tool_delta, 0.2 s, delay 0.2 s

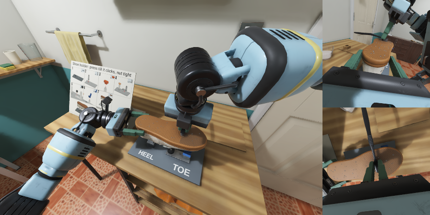R 74 286 245, 7 97 24, 92 3 -38, 12. L -66 325 295, 99 2 -14, -14 1 -99, 76. Base. Camera 466, 0 64 77, 100 0 0

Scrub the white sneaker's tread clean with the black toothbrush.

R534503512500501500488 L500499500500500501490 B500500500
